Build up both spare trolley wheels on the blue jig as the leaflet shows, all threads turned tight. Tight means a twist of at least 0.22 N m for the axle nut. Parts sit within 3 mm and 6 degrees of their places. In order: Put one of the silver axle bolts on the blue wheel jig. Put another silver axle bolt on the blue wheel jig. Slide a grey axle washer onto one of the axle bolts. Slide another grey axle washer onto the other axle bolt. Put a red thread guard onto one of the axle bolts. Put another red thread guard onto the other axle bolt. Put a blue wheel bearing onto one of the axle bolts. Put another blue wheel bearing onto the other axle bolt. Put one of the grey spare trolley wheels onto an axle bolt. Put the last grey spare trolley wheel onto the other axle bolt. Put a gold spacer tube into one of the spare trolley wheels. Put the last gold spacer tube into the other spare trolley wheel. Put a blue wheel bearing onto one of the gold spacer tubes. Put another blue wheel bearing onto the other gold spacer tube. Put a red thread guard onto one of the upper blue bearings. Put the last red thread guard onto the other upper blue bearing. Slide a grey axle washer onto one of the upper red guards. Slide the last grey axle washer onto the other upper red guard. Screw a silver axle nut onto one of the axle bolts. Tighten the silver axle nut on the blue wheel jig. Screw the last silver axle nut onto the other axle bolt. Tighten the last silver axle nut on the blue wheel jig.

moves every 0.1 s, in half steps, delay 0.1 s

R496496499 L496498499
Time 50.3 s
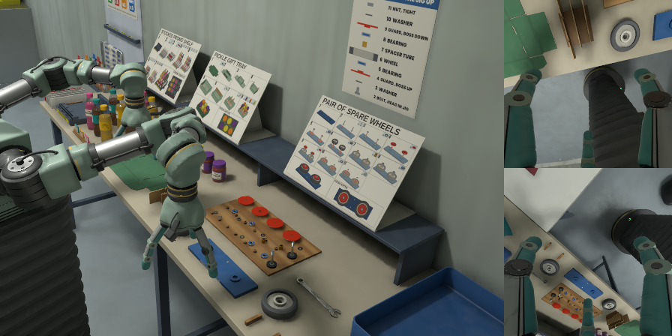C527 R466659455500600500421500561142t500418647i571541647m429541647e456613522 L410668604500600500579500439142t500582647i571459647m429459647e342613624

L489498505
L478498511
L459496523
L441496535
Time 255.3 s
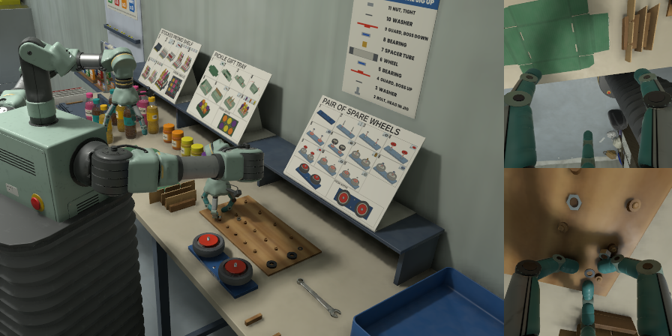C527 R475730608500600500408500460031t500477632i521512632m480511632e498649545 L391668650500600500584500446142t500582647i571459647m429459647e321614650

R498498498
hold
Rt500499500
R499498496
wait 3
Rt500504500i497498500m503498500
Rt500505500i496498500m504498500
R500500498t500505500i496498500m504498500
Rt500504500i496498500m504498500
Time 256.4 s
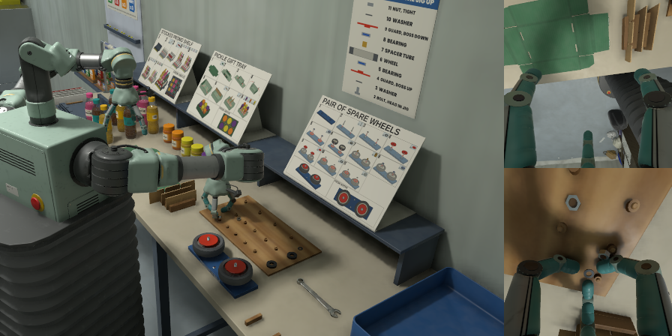C527 R475730608500600500408500460026t500479632i519510632m482510632e498649544 L391668650500600500584500446142t500582647i571459647m429459647e321614650

Rt500503500i496498500m504498500
Rt500503500i496498500m504498500
Rt500503500i496498500m504498500
Rt500504500i496498500m504498500
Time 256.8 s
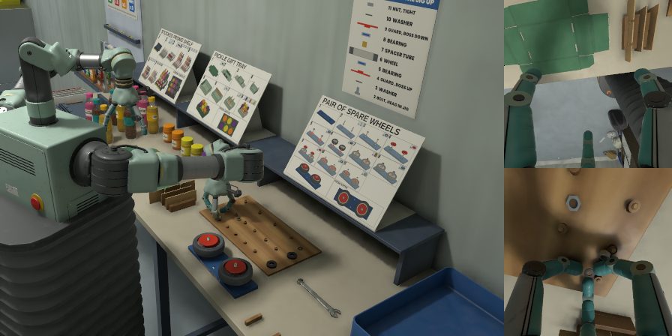C527 R475730608500600500408500460016t500484632i514508632m486508632e498649544 L391668650500600500584500446142t500582647i571459647m429459647e321614650

R498500498t500504500i496498500m504498500
Rt500504500i496498500m504498500
Rt500500499i499499499m501499499
R498500498t500502498i496498497m504498497
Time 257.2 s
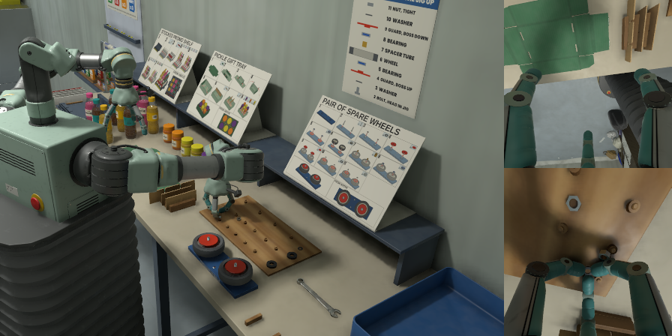C527 R475730608500600500408500461010t500486633i511506633m489506633e498649544 L391668650500600500584500446142t500582647i571459647m429459647e321614650

Ri496497496m504497496
Ri496498497
hold
Rm504498497
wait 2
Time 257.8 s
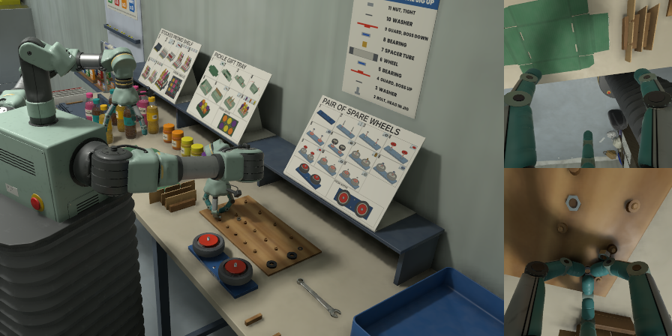C527 R475730608500600500408500460010t500486632i511506632m489506632e498649545 L391668650500600500584500446142t500582647i571459647m429459647e321614650

R498490498
R498484498
R498472498
R500464498
R500450498500506500500
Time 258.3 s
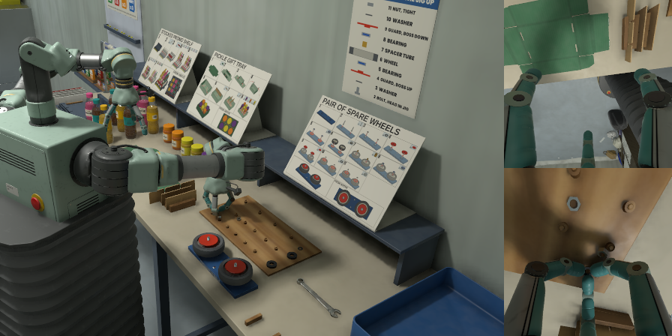C527 R475728607500600500408500460010t500486632i511506632m489506632e498648544 L391668650500600500584500446142t500582647i571459647m429459647e321614650

R499440492500512500500
R496432469500516500500
R496436439500516500500
R496456411500516500500
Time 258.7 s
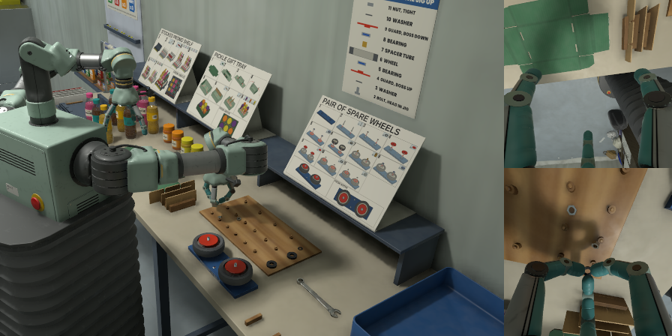C527 R475717605500600500406500467010t500486632i511506632m489506632e500642542 L391668651500600500584500446142t500582647i571459647m429459647e321614650

R494478392500516502500
R493494384498518502500
R493500382498518500500
R493500384498516500500
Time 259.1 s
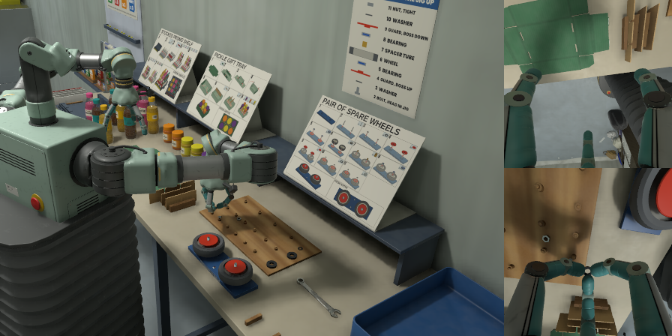C527 R474713583500600500402500479010t500486632i511506632m489506632e507640523 L391668650500600500584500446142t500582647i571459647m429459647e321614650

R493500384500516500500
R493498386500516500500
R493500388500518500500
R493498402498516502500
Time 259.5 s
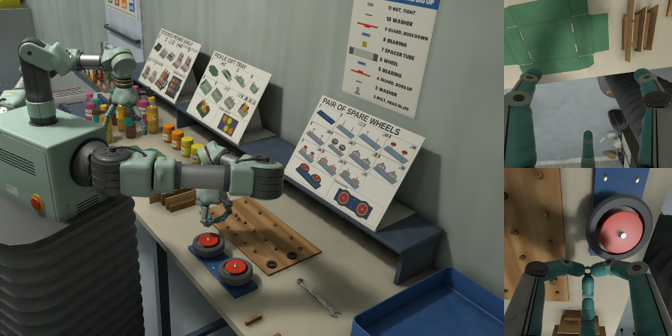C527 R473714565500600501401500487010t500486632i511506632m489506632e509640508 L391668650500600500584500446142t500582647i571459647m429459647e321614650

R494498421498516502500
R495498447498514500500
R497498465500512500500
R496498481
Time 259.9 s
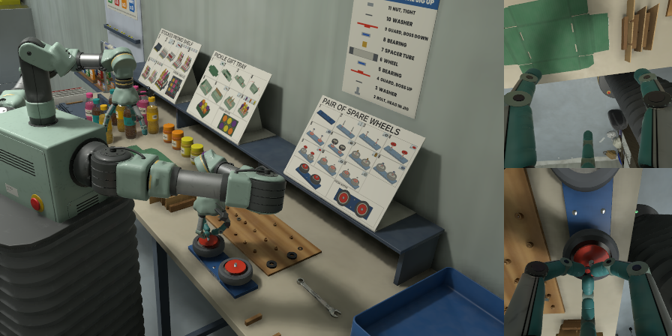C527 R472714552500600500400500497010t500486632i511506632m489506632e509641494 L391667650500600500584500446142t500582647i571459647m429459647e321614650

hold
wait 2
R498500500
R496502501
R496506499
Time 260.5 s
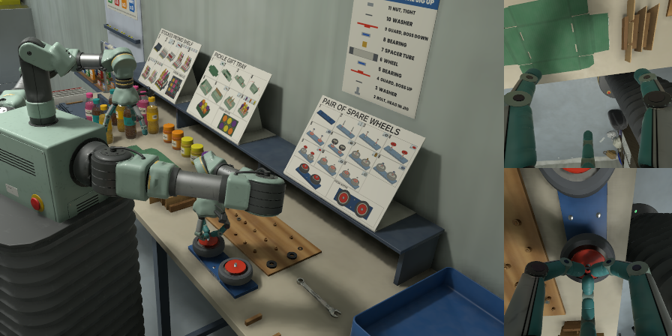C527 R472714550499600500400499499010t500486632i511506632m489506632e508641491 L391668650500600500584500446142t500582647i571459647m429459647e321614650

R496506499e501498510
R498506500
R498504500
R498504500
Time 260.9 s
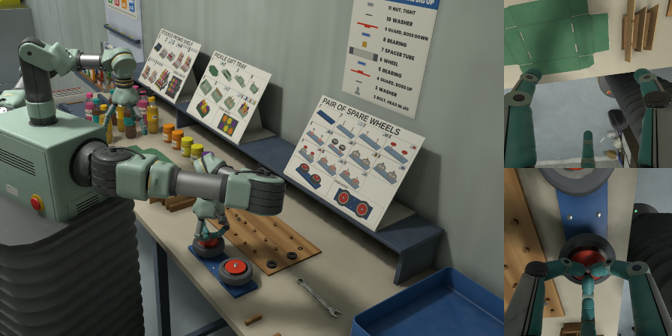C527 R472715550499600500400499499010t500486632i511506632m489506632e508641492 L391668650500600500584500446142t500582647i571459647m429459647e321614650

R498508498
R498508500
R498506498
R498502500
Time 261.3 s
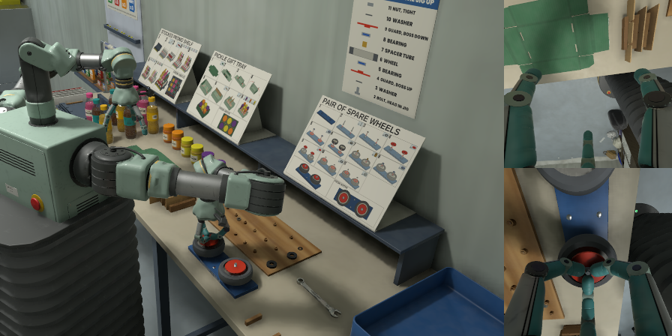C527 R472717550499600500400499499010t500486632i511506632m489506632e508642492 L391668650500600500584500446142t500582647i571459647m429459647e321614650

hold
hold
hold
Rt500502499i498499499m502499499
Rt500501500i499500500m501500500
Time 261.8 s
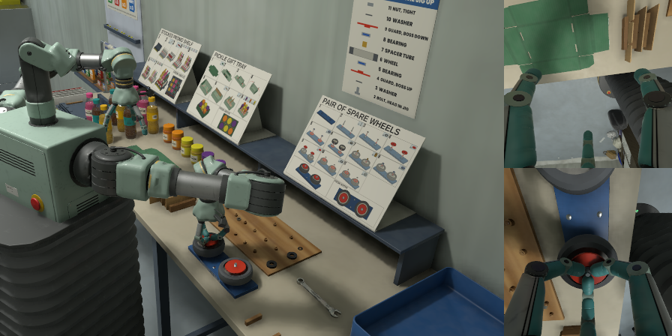C527 R472718550499600500400499499010t500486632i511506632m489506632e508642492 L391668650500600500584500446142t500582647i571459647m429459647e321614650

Rt500498500i501501500m499501500
Rt500497500i503501500m497501500
Rt500495500i504502500m496502500
Ri504502500m495502500
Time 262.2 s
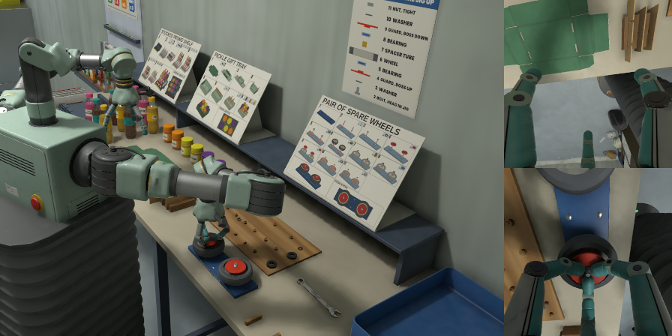C527 R472718550499600500400499499012t500485632i512507632m489507632e508642492 L391668650500600500584500446142t500582647i571459647m429459647e321614650

Ri503502500m497502500
Rt500499500
R498490498m499501500
R498476498
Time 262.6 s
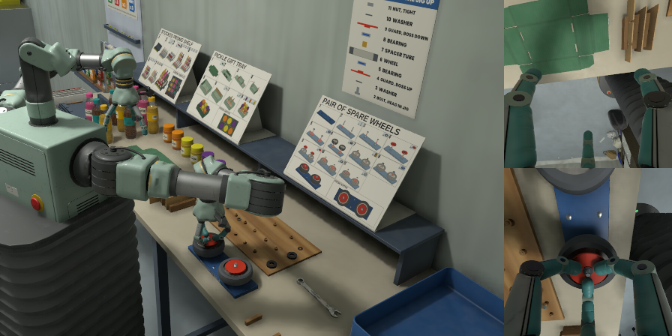C527 R472718550499600500400499499021t500481632i516509632m484509632e508642492 L391668650500600500584500446142t500582647i571459647m429459647e321614650

R510466501500506500500
R530466504500512500500
R560474506500520500500
R588484510500522498500
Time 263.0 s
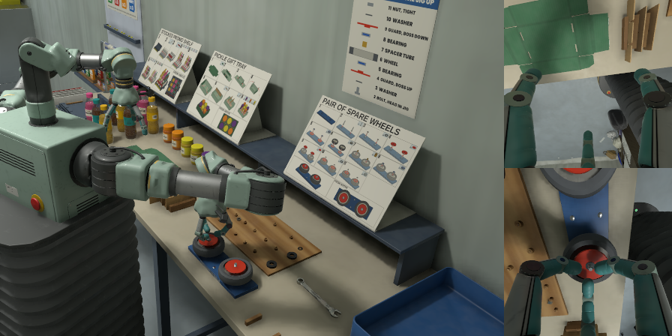C527 R474713551499600500400499502022t500481632i516509632m484509632e508640491 L391668650500600500584500446142t500582647i571459647m429459647e321614650

R605492512500524498500
R613498513500524500500
R615498513500524500500
R615498513500524498500
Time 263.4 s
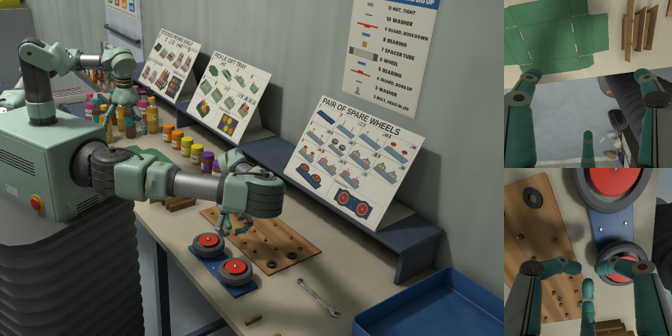C527 R492712553499600500401499517022t500481632i516509632m484509632e507639485 L391668650500600500584500446142t500582647i571459647m429459647e321614650

R613496515500524498500
R611496515500524498500e505492523
R611496513500524498500
R613496513498524498500
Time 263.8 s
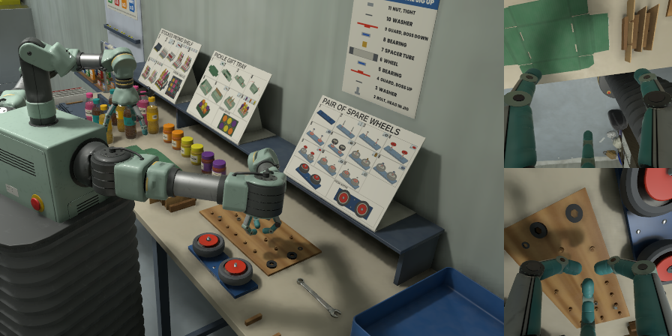C527 R513712555499600500405499532022t500481632i516509632m484509632e508638486 L391668650500600500584500446142t500582647i571459647m429459647e321614650

R611504513498524498500
R607518512500524498500
R589534510500524498500
R568548507500524498500
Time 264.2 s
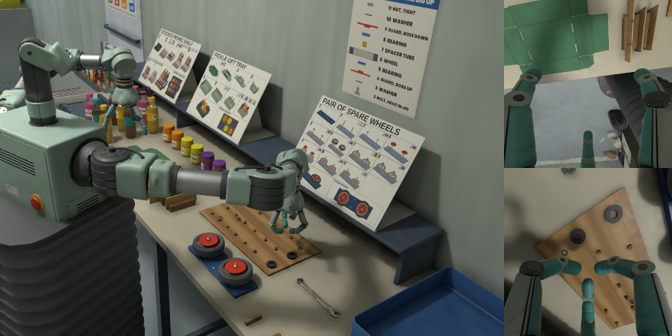C527 R534713558499600500411500546022t500481632i516509632m484509632e509638493 L391668650500600500584500446142t500582647i571459647m429459647e321614650

R542548505500522498500
R524538503500518498500
R510522499500512498500
R502508500
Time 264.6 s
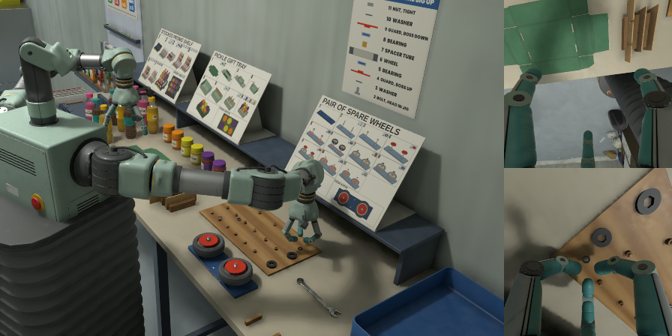C527 R544722559499600499418500558022t500481632i516509632m484509632e509643501 L391668650500600500584500446142t500582647i571459647m429459647e321614650

R498500500
hold
hold
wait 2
R496494499
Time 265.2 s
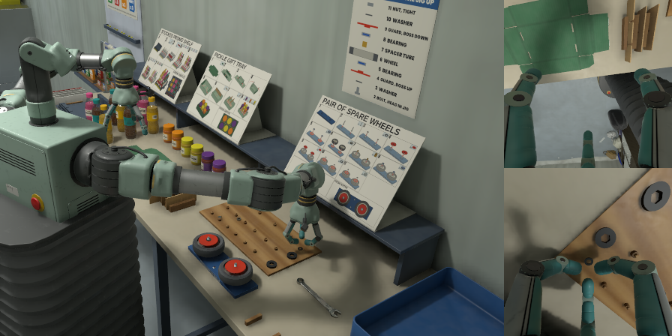C527 R545723559500600500420500560022t500481632i516509632m484509632e509644501 L391668650500600500584500446142t500582647i571459647m429459647e321614650

hold
hold
R496496499
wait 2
R496504499
R496514499
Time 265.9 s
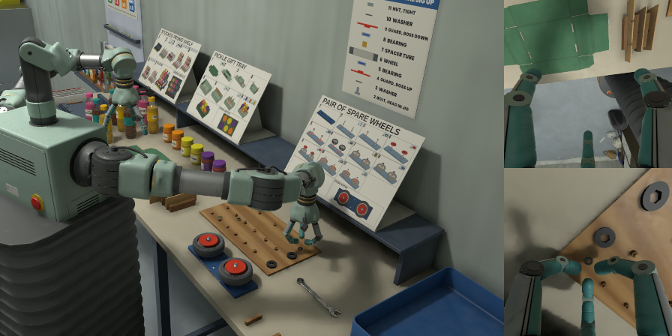C527 R545723559500600500420500560022t500481632i516509632m484509632e509644501 L391668650500600500584500446142t500582647i571459647m429459647e321614650

R496520499
R498522500
R498520500
R496520499
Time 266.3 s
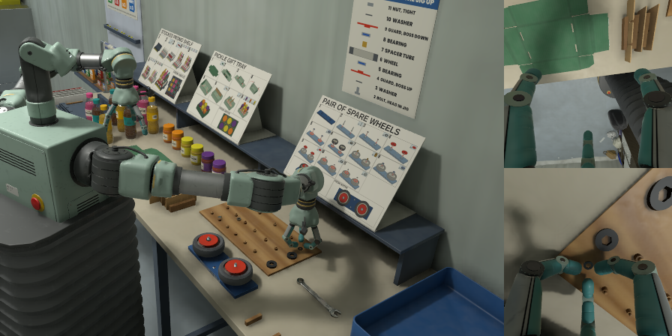C527 R545727559500600500420500560022t500481632i516509632m484509632e509645502 L391668650500600500584500446142t500582647i571459647m429459647e321614650

R496514499
R496508499
hold
hold
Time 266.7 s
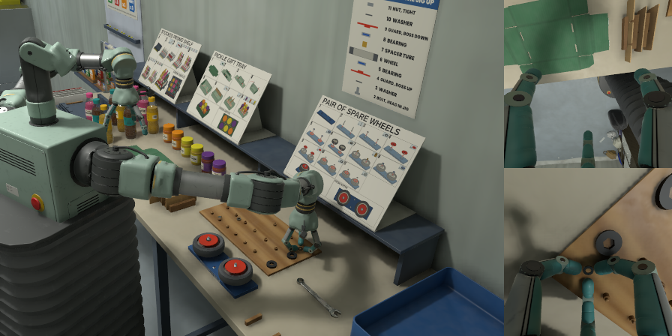C527 R544730559500600500420500560022t500481632i516509632m484509632e508647503 L391668650500600500584500446142t500582647i571459647m429459647e321614650

hold
Rt500504500i497498500m503498500
Rt500505500i496498500m504498500
R498498500i496498500
Rt500504500i496498500m504498500
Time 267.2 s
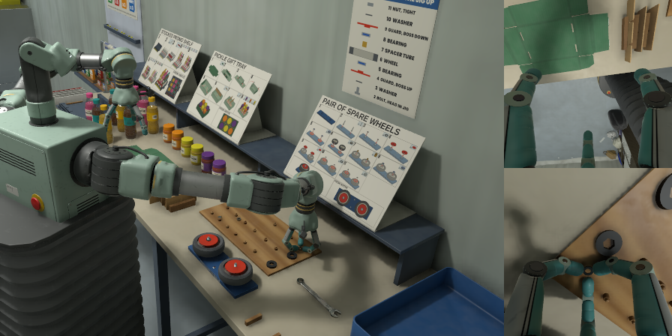C527 R544730559500600500420500560015t500485632i514508632m486508632e508647503 L391668650500600500584500446142t500582647i571459647m429459647e321614650

R498500500t500504500i496498500m504498500
Rt500504500i496498500m504498500
Rt500499500i499499500m500499500
R496500497t500502498i497498497m503498497
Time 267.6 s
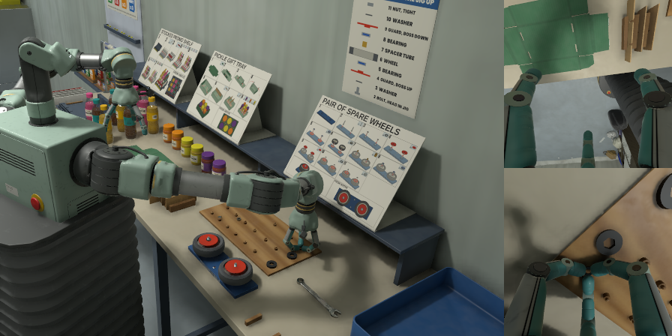C527 R545730559500600500420500560010t500488633i511507633m489507633e508647503 L391667650500600500584500446142t500582647i571459647m429459647e321614650

Rt500503497i495497496m504497496
R496498497
Rt500503498
Rm505498497
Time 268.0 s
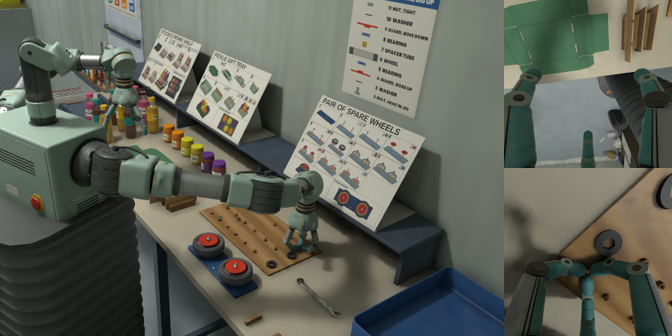C527 R544730559500600500420500560010t500487632i511506632m488506632e508647503 L391668650500600500584500446142t500582647i571459647m429459647e321614650

Ri496497497
hold
R496496499
R498490500
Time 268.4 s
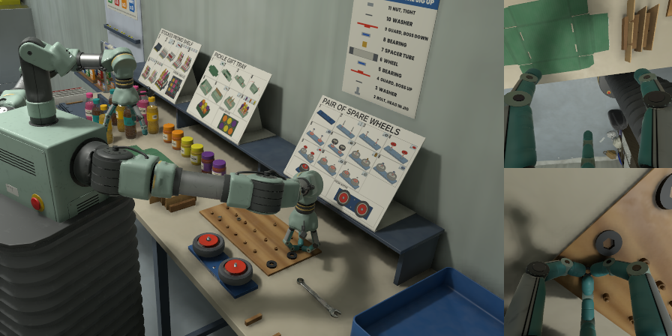C527 R544730559500600500420500560010t500487632i511506632m488506632e508647503 L391668650500600500584500446142t500582647i571459647m429459647e321614650

R498482500
R498472500
R496464499
R494448497
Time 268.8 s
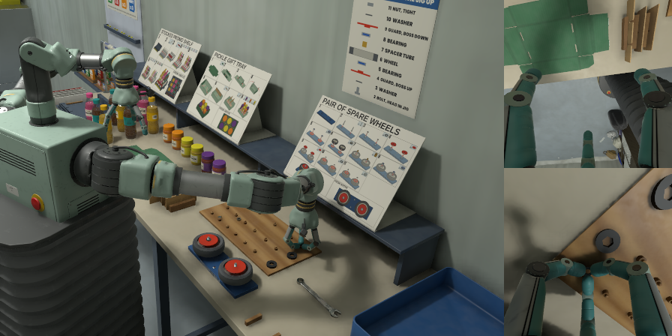C527 R545728559500600500420500560010t500487632i511506632m488506632e508646502 L391668650500600500584500446142t500582647i571459647m429459647e321614650

R489436492
R469430476
R441438456
R416458436
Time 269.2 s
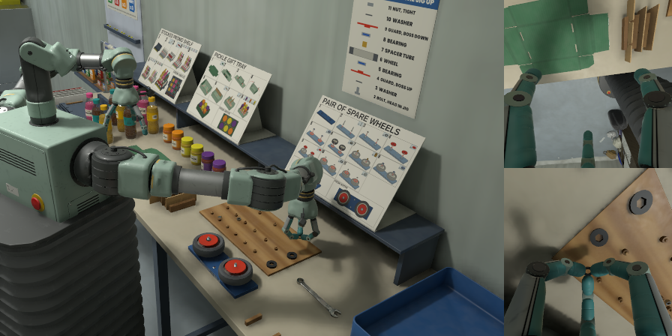C527 R541717557500600500420500560010t500487632i511506632m488506632e509642498 L391668650500600500584500446142t500582647i571459647m429459647e321614650

R403480427
R397494422
R397498422
R395498424
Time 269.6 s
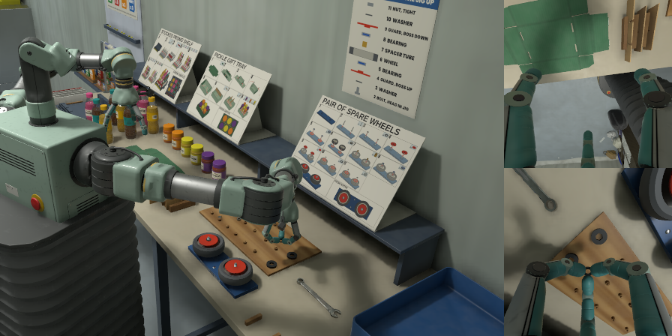C527 R525714544501600500420501560010t500487632i511506632m488506632e506639480 L391667650500600500584500446142t500582647i571459647m429459647e321614650

R395498424
R397500422
R401498424
R414498434
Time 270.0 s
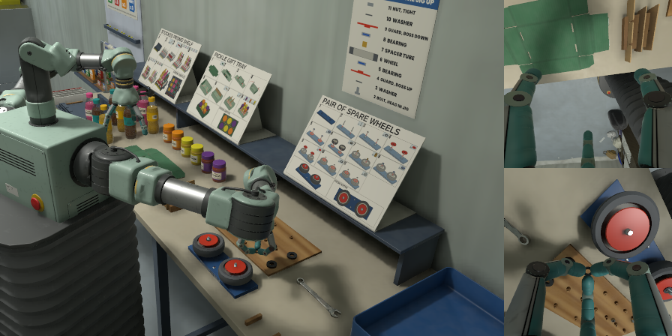C527 R506714530501600500420501560010t500487632i511506632m488506632e500638464 L391668650500600500584500446142t500582647i571459647m429459647e321614650

R430498448
R450498463
R467498475
R481498487
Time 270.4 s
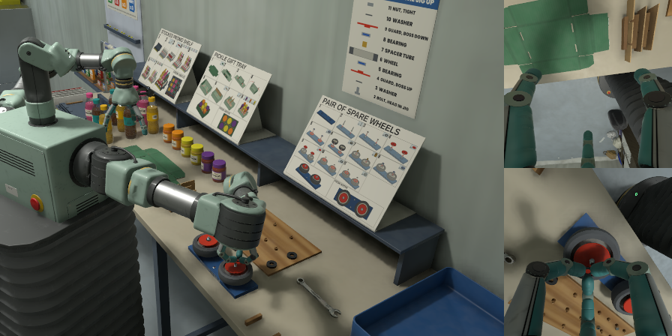C527 R494714521500600500420500560010t500487632i511506632m488506632e495637454 L391667650500600500584500446142t500582647i571459647m429459647e321614650

hold
hold
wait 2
R498500498
R498504498
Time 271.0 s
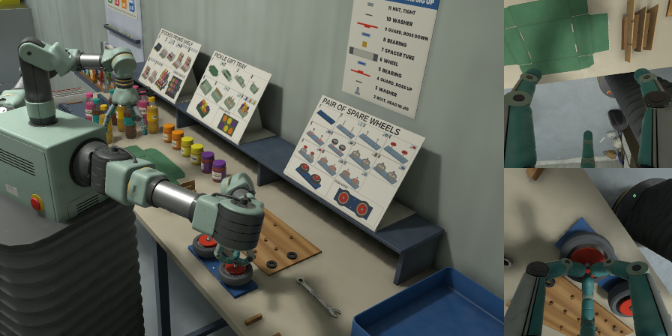C527 R493714520500600500420500560010t500487632i511506632m488506632e494636452 L391668650500600500584500446142t500582647i571459647m429459647e321614650

R498506498
R498504498
R498504500
R496504499
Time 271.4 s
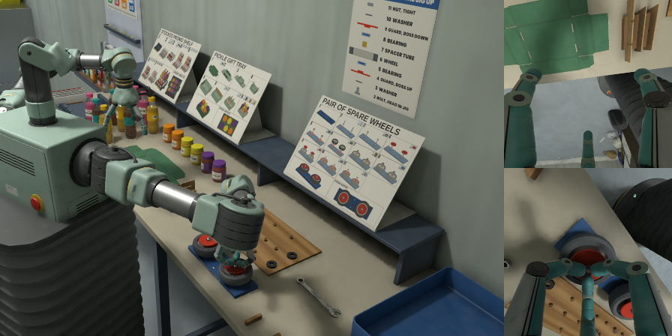C527 R493715520500600500420500560010t500487632i511506632m488506632e494636452 L391668650500600500584500446142t500582647i571459647m429459647e321614650

R496508499
R496508499
hold
R498502500
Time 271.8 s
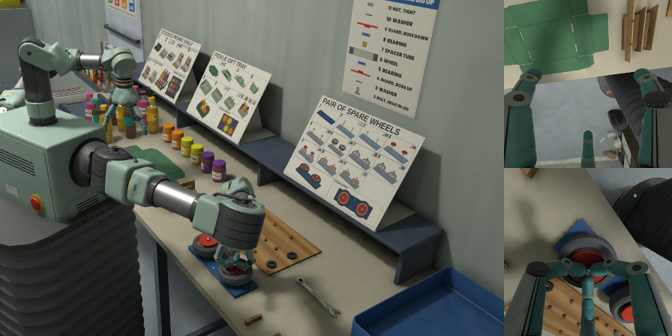C527 R493717520500600500420500560010t500487632i511506632m488506632e494637453 L391668650500600500584500446142t500582647i571459647m429459647e321614650

hold
R498498498
hold
hold
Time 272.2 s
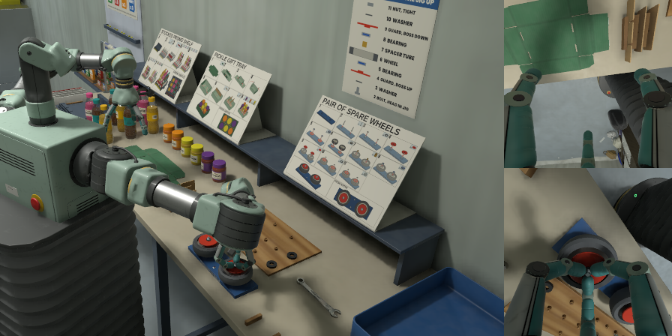C527 R493718520500600500420500560010t500487632i511506632m488506632e494637453 L391668650500600500584500446142t500582647i571459647m429459647e321614650

Rt500501499i498499499m503500499
Rt500501500i499500500m501500500
Rt500498500i501501500m499501500
Rt500497500i503502500m497501500
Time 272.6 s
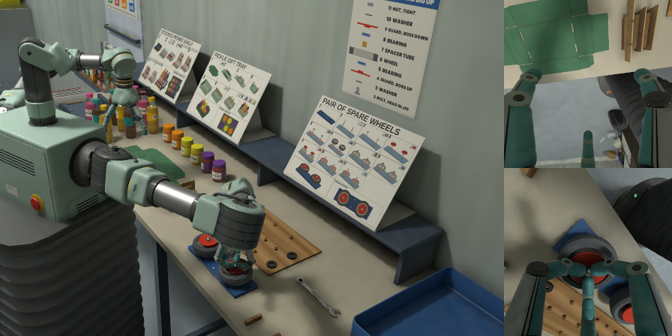C527 R493718520500600500420500560010t500487632i511507633m488507633e494637453 L391668650500600500584500446142t500582647i571459647m429459647e321614650

Rt500495500i504502500m496502500
Rt500496500i504502500
hold
Rm499501500
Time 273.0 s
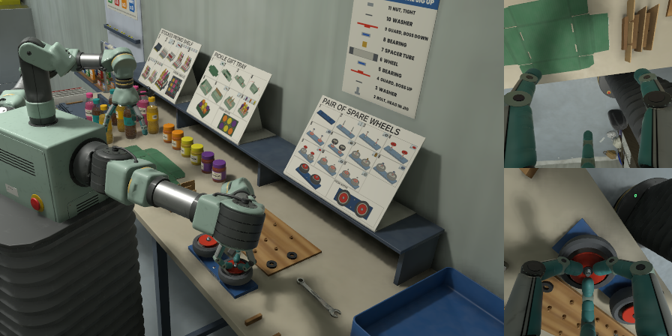C527 R493718520500600500420500560019t500482632i515509633m485509632e494637453 L391668650500600500584500446142t500582647i571459647m429459647e321614650

R496490499
R496476499
R496466512500506500500
R499466536502514498500
